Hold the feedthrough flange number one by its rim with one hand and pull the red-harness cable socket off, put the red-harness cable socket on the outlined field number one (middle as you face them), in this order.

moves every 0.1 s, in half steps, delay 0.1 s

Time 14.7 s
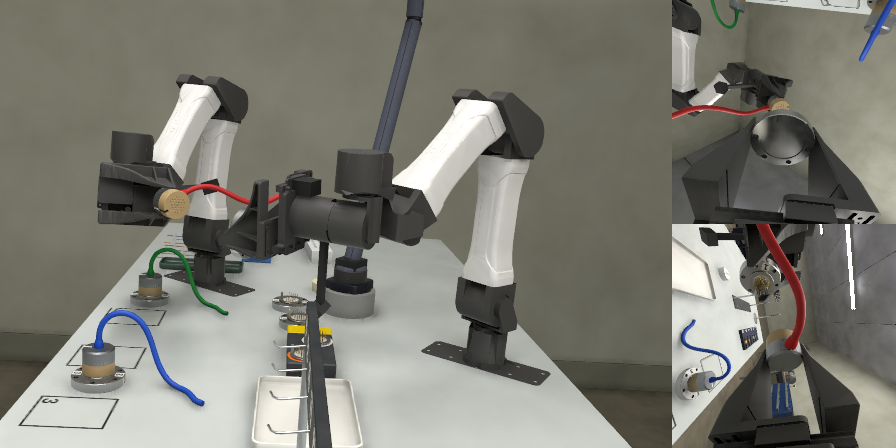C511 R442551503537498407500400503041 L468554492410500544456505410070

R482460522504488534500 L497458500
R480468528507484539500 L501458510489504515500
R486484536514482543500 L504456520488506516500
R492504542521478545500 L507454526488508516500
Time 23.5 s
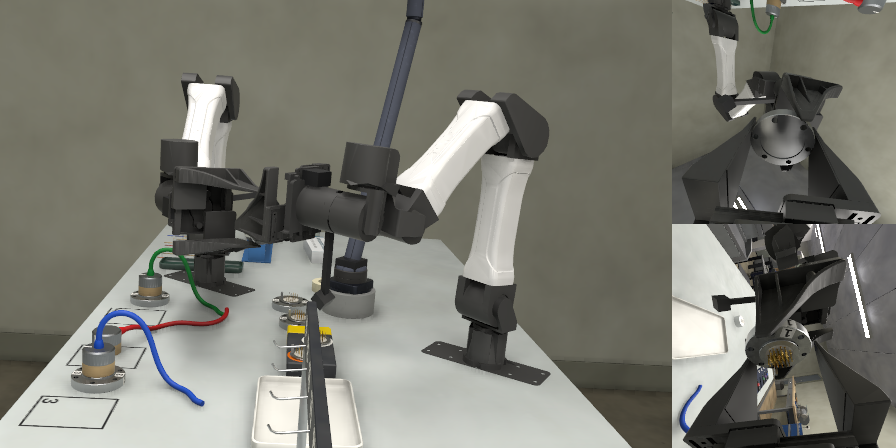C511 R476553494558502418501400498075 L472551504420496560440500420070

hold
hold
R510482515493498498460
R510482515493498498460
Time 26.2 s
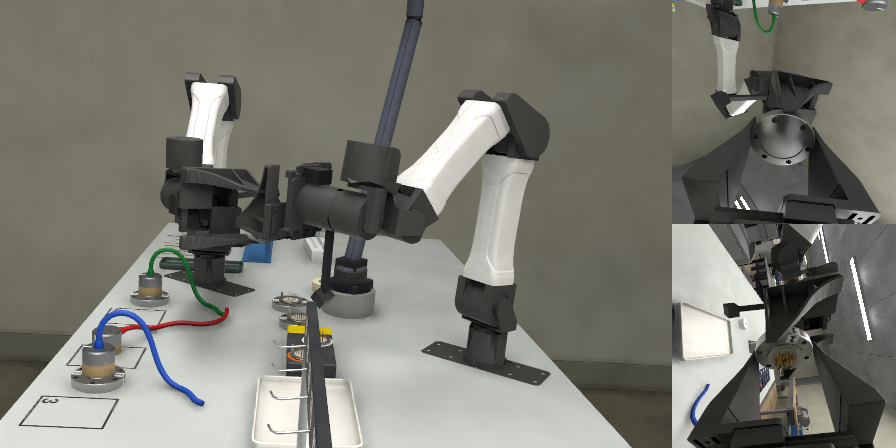C511 R477553499559504419502400497069 L472551505420496560440499420070

R498502513501498502490
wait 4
R498480513493498501500 L504480505495500507510
R498462513484498500500 L508488506498502504500
R490458516 L516490500500500503500
R480448520 L525492489
R466444528480498502500 L542490481
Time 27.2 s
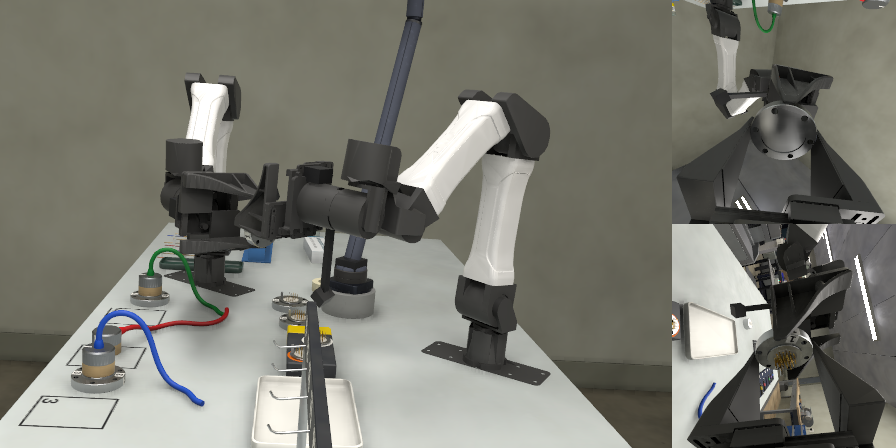C511 R477555499559506420502400494069 L473550504420496560440498420075

R453446534483500505500 L557486474
R447438531489502512500 L565478477498500501500
R445434525495506518500 L563470487
R442440516506510524500 L554470498
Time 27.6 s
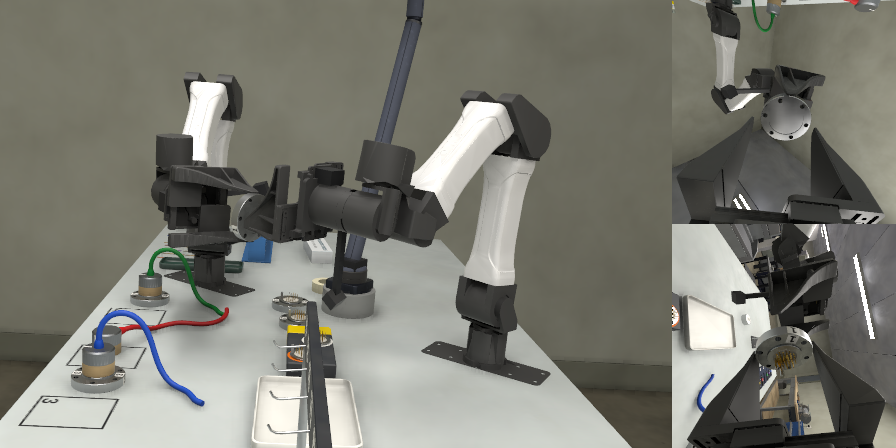C511 R471553501558506418503400495069 L477550500419495558442499419075

R442448506515516529500 L544476504
R441456499521518532500 L532486506
R446474499528520534500
R453500498536518535500
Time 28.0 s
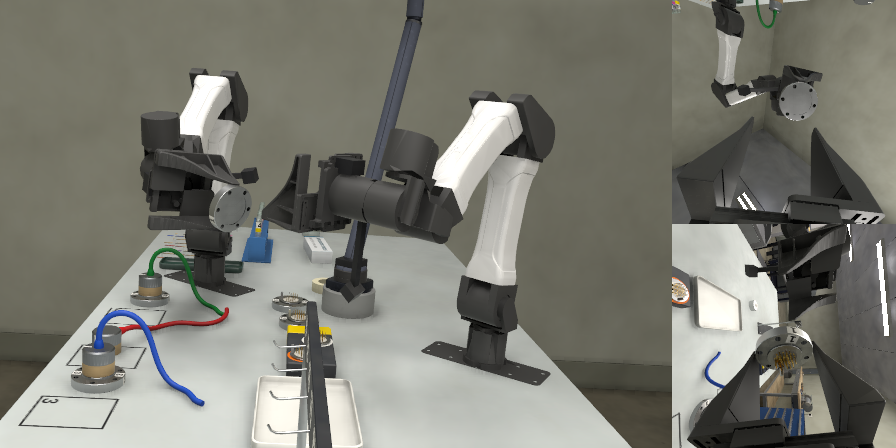C511 R464551503552519417513402485069 L483546498419495559441497419075

R460520497543518534500
R462526496545518535500
R461528492545520535500
R461532489545520535500
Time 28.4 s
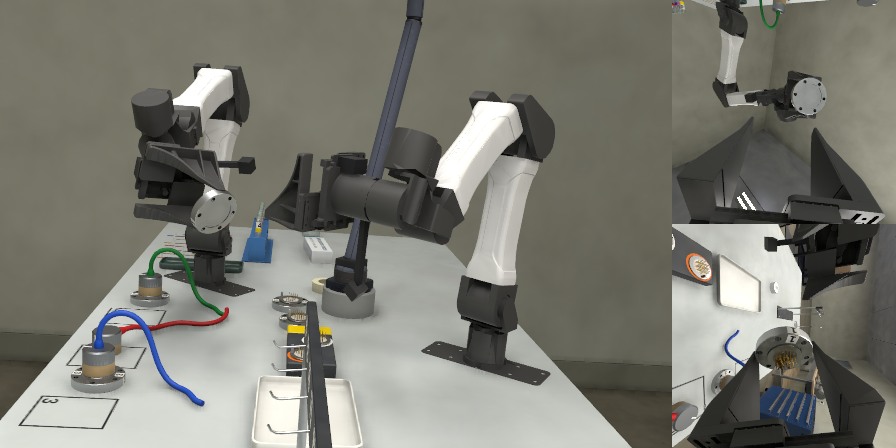C511 R459553503541542419524409465069 L483545499420495560441498420075

R464532492543520537500
R468530494542520535500
R468528494540520537500
R468528491539522535500
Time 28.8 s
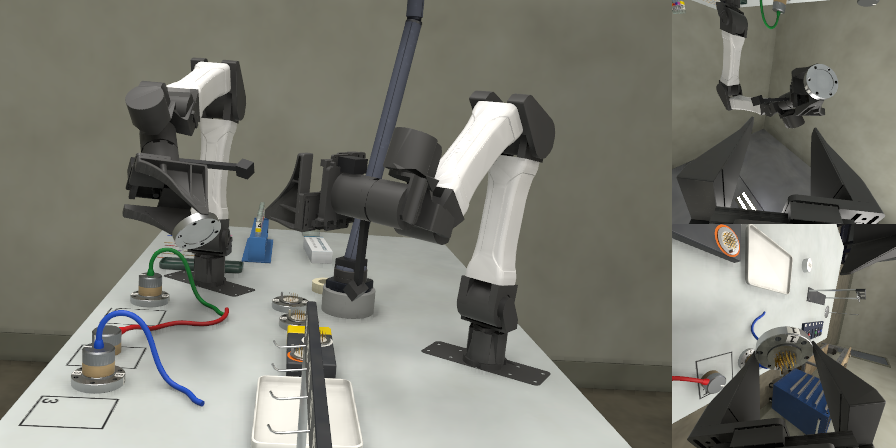C511 R454561503526566429532425442069 L483545499420495560440498420075

R469528490539524532500
R469530490538524534500
R471534491539526535500
R471536494539526535500
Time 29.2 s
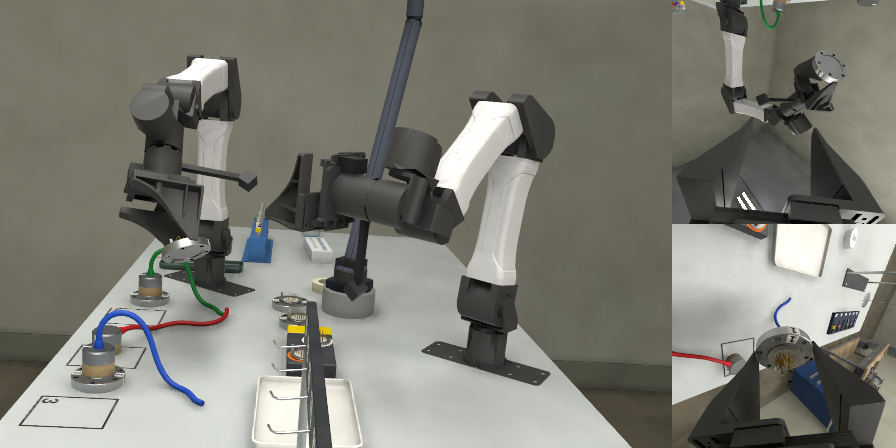C511 R450568503510582444536445425069 L483545499420495560440498420075

R471540494539526535500
R472546495540526537500
R472552498540526537500
R475560498540524537500
